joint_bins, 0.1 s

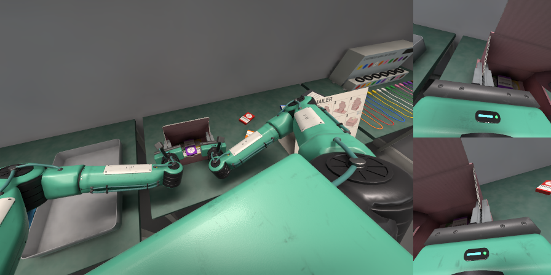R joints 60 50 -114 125 -30 -100 118, 521 -268 121, 94 -28 -18, -30 -95 -4, 2. L joints 72 10 -114 108 -7 -89 112, 561 -69 130, 93 -16 -33, -16 -99 4, 2. Torso joints 678. Base. Head -29 52. Camera 121 -38 683, 54 -30 -79, -48 -88 0

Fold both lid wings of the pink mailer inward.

122 127 130 124 117 126 129 0 126 126 124 125 119 124 131 1 128 128 128 128 128 128
